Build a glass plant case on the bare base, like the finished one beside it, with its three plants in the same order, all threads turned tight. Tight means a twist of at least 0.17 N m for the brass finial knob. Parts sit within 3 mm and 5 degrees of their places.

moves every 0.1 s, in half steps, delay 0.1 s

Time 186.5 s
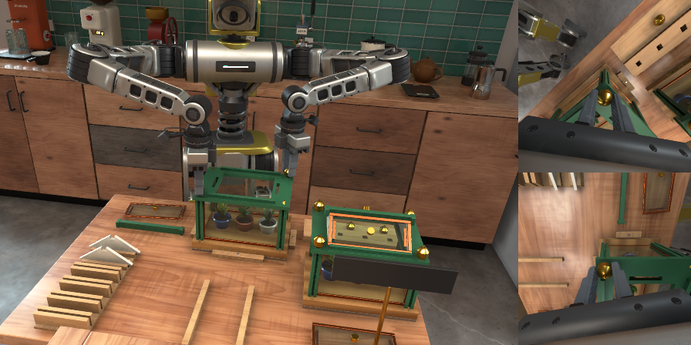C527 R471638493500600500492500600024e403563510 L530638522499600500545500411024e597564543

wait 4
L500496500
R500496500
hold
hold
hold
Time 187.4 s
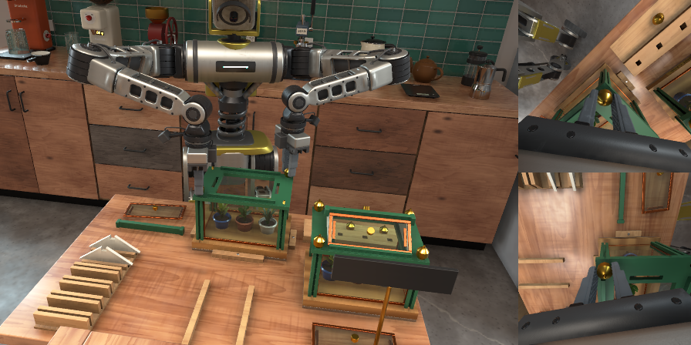C527 R471638493500600500492500600024e403563510 L530638522499600500545500411023e597564543

R500498500500500500511 L500498500499500498512
hold
hold
hold
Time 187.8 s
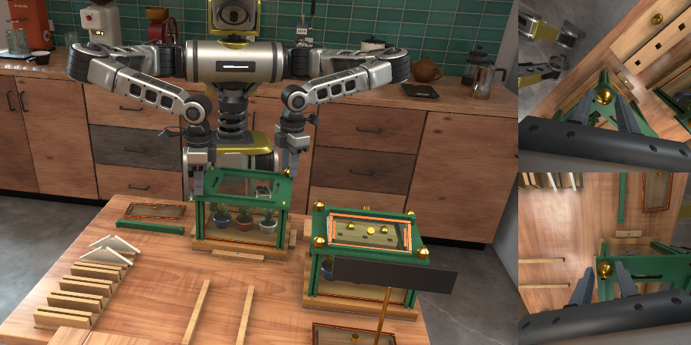C527 R471637493500600500492500600035e403563510 L530637522500600500545500411035e597563543

R498500501500480500500 L501500502500480500500
R498500501498436501500 L500500500501436502500
R500500500498402501500e500500500 L500500500501404502500
R500502500500390500500 L500500500500392500500
